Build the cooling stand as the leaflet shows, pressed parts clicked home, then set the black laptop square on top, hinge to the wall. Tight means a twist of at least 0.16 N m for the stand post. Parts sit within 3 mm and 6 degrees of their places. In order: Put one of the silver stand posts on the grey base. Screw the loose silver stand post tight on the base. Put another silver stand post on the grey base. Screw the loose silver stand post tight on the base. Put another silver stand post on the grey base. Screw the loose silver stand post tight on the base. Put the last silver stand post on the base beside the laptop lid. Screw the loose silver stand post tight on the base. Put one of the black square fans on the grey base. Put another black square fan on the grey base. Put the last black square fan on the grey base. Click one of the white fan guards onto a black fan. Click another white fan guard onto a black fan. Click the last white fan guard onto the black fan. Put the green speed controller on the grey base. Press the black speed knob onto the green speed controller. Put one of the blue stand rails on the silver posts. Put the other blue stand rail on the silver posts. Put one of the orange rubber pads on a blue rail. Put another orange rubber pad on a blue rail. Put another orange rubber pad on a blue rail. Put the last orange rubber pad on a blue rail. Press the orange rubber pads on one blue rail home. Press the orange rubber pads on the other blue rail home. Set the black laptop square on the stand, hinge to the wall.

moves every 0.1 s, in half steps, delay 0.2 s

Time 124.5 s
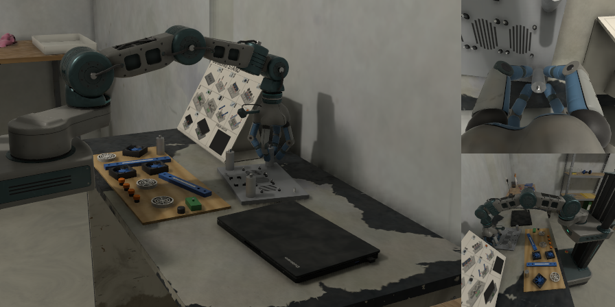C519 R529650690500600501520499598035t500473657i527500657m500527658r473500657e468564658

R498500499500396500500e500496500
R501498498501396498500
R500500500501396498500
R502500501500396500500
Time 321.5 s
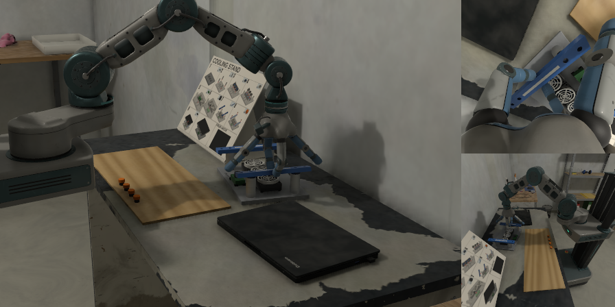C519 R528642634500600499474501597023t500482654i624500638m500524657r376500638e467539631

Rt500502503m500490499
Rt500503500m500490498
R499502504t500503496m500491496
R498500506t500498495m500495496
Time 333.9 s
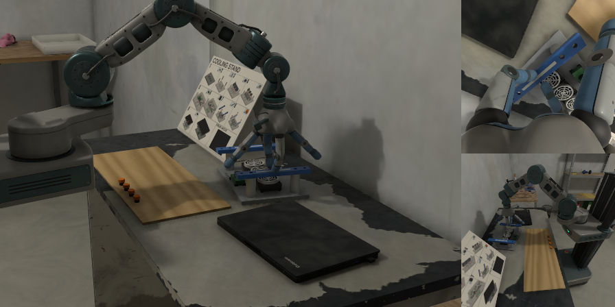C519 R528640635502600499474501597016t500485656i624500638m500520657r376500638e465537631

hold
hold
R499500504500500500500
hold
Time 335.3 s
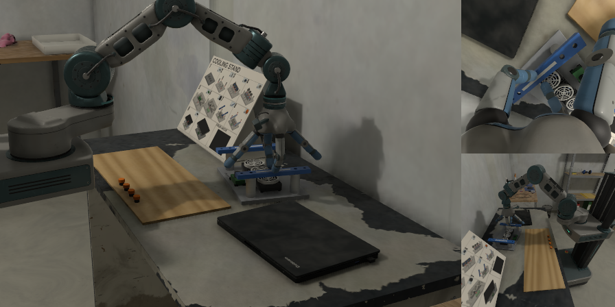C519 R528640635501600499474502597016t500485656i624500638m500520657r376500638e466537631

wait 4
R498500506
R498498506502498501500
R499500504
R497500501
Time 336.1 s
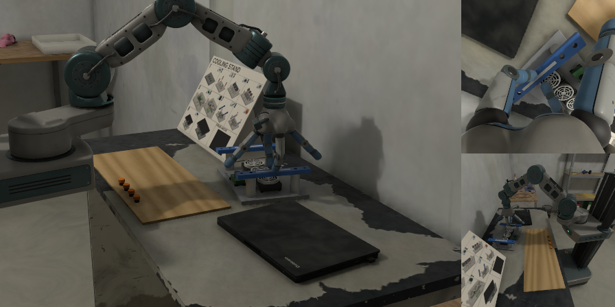C519 R528639635501600499474502597017t500484656i624500638m500520657r376500638e465537631

R497502501
R497506501
R499510504
R499512504
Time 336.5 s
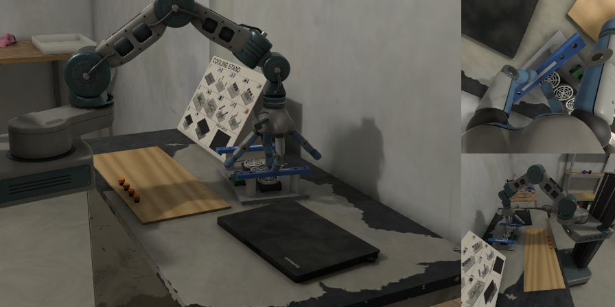C519 R528640635501600499474501597016t500485656i624500638m500520657r376500638e466537631

R499500502
R499498504
R499500504
hold
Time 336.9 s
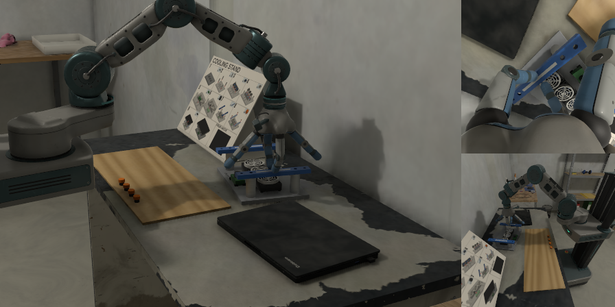C519 R528640635501600499474501597016t500485655i624500638m500520657r376500638e466537631

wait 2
R498500506
hold
R499498508500498500500
R499500508
R501502509
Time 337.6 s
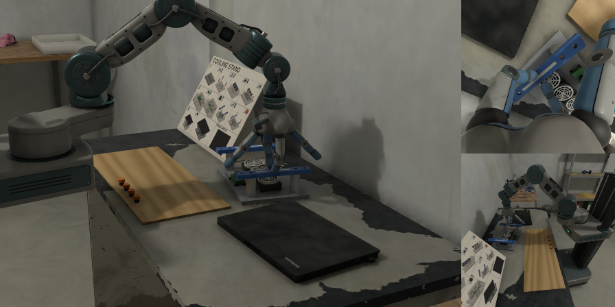C519 R528640635501600499474501597017t500485656i624500638m500520657r376500638e466537631

R501504509
R502508507
R500500500500500500500
hold
hold
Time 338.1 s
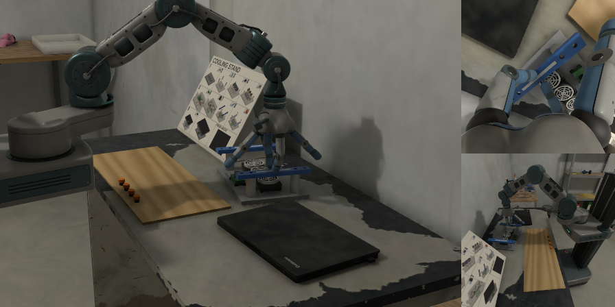C519 R528640635501600498474502597017t500484656i624500638m500520657r376500638e466537632

hold
hold
hold
hold
hold
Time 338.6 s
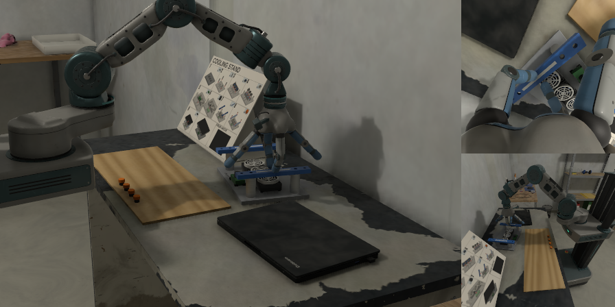C519 R528640635501600498474502597016t500485656i624500638m500520657r376500638e466537631

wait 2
R501504503
R501506503
R499508502
R499508504
hold
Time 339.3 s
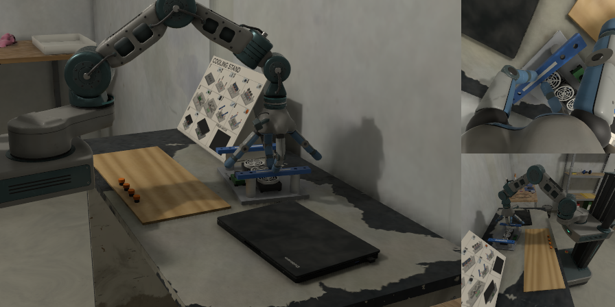C519 R528640635501600498474502597015t500486655i624500638m500520657r376500638e466537631

hold
R499506502
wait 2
R499508502
R499506502
R499504504
hold
R497504501m500499500
R497506501
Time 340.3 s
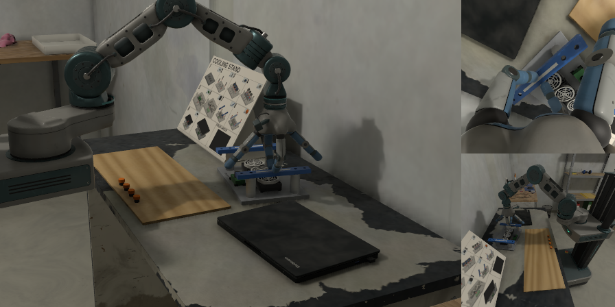C519 R528640634502600498474502597014t500487655i624500638m500520658r376500638e466537631

hold
R497508501
hold
R499504504
Rm500499499
R499506502
R500508500
hold
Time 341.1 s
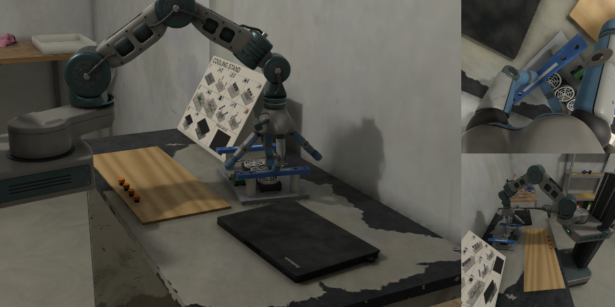C519 R528640634501600498474502597014t500487655i624500638m500520657r376500638e466537631

R499508502
Rm500498500
R499504502m500497500
hold
R500506500
R500508500
R500510500
hold
R500506500m500500499
R497504501
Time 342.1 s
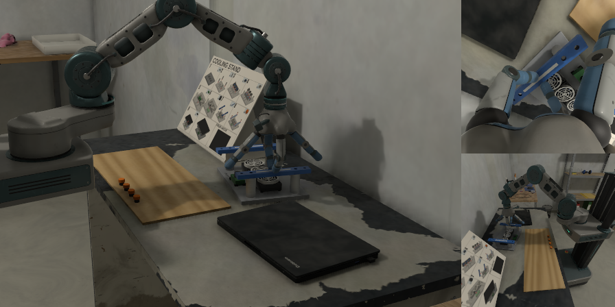C519 R528640634501600498474502597013t500488654i624500638m500520658r376500638e466537631

R497506501m500500498
hold
R498508499m500499499
Rm500498500
R496508501m500497501
R494506504m500497502
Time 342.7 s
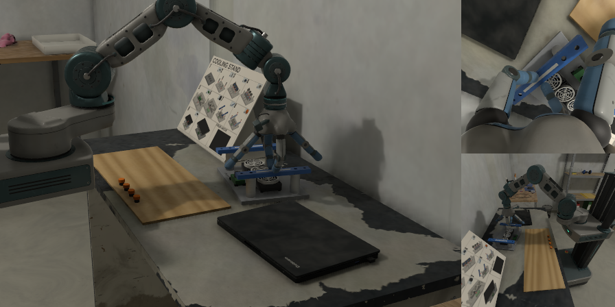C519 R528640634502600498474502597013t500488654i624500638m500521657r376500638e466537631

R497506503m500496501
Rm500497501
R498508499m500498500
Rm500500499
hold
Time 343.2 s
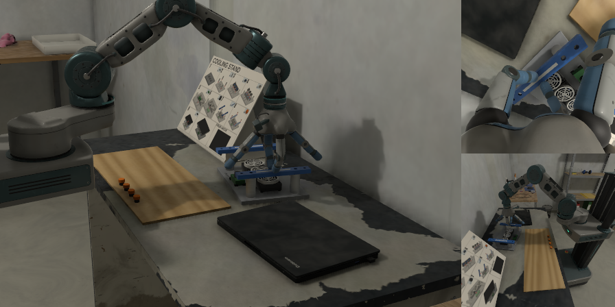C519 R528640634502600499474502597013t500487655i624500638m500519658r376500638e466537631

R496506501
R495504503
R494504504m500501499
R496502507m500502499
R497502503
R498504499m500501500
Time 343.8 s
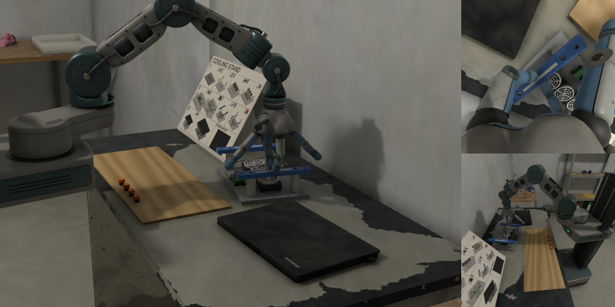C519 R528640634502600498474502597015t500486655i624500638m500520657r376500638e466537631

R498506499m500500501
R498506499
R497508501m500499500
Rm500499500
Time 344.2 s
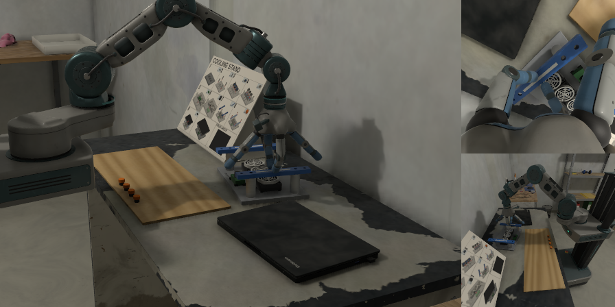C519 R528640634502600498474502597014t500487654i624500638m500521658r376500638e466537631

R497510501
Rm500498500
R497508501m500497499
Rm500496499
R498508499m500496498
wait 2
R497506501
R499504504
R499504502
R500506500m500500501
R500508500m500501501
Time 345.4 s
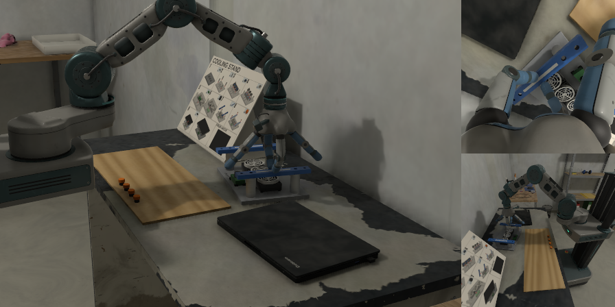C519 R528640634501600498474502597013t500487655i624500638m500519657r376500638e466537631

R500508500m500502501
R500510500
R501508503
R501504503
R500506500
Rm500498500
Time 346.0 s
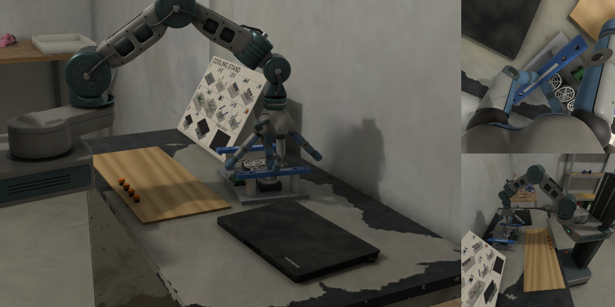C519 R528640634501600498474502597014t500488654i624500638m500521658r376500638e466537631

Rm500497499
R500508500m500496498
Rm500495498
R502506501m500495497
R500504500m500494497
hold
R500506500
R501508498
hold
R500508500
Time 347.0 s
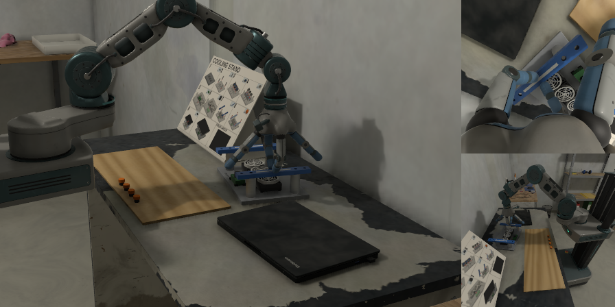C519 R528640634501600498474502596012t500488654i624500638m500519656r376500638e466537631

R501506498
R503506499
R502504501
R501502498
R499502497
Rm500502502
R497500497m500504503
R497502497m500505504
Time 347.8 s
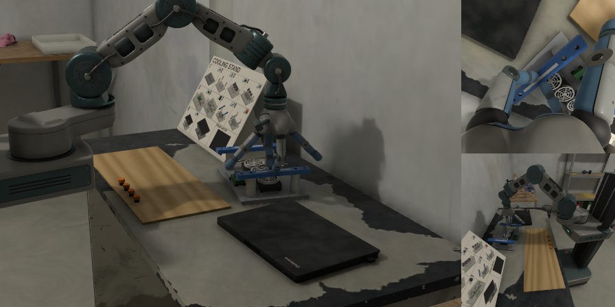C519 R528640634501600499474502596012t500488654i624500638m500519656r376500638e466537631

R496506499m500505503
Rm500503501
R500506500m500498498
R499506502m500495496
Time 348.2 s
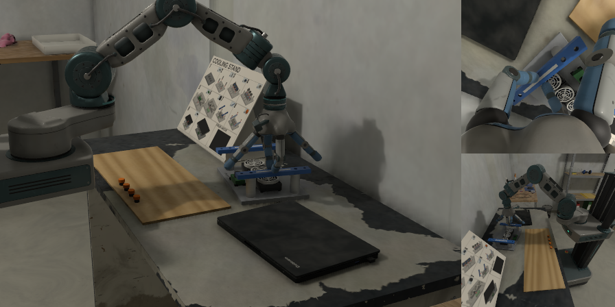C519 R528640634501600499474502597016t500489654i624500638m500524660r376500638e466537631

R499506502m500493496
R499508502m500491495
Rm500489494
R500508500m500488494
Rm500488495
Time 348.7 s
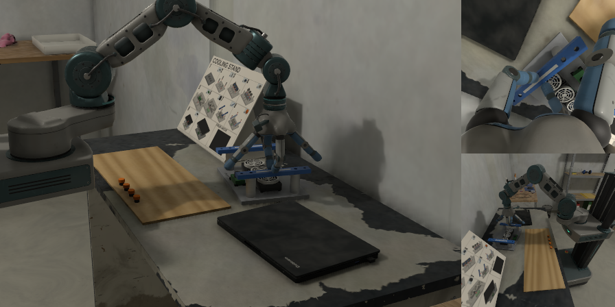C519 R528640634501600498474502597013t500489654i624500638m500521657r376500638e466537631

R500508500498500499500m500491498
R500506500m500506504
Rm500508505
R501508498m500511505
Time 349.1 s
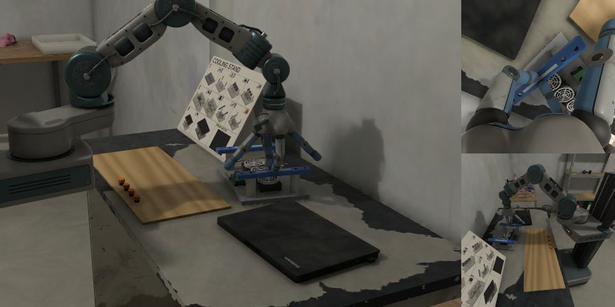C519 R528640634502600498474503596008t500487655i624500638m500515655r376500638e466537631

Rm500514506
R500508500m500516506
Rm500518506
Rm500519506
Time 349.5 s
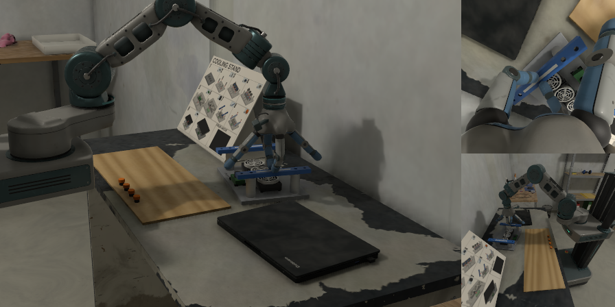C519 R528640634502600498474503597009t500489654i624500638m500516655r376500638e466536631

R499508502m500519506
R499508502m500516505
Rm500497500
Rm500489497
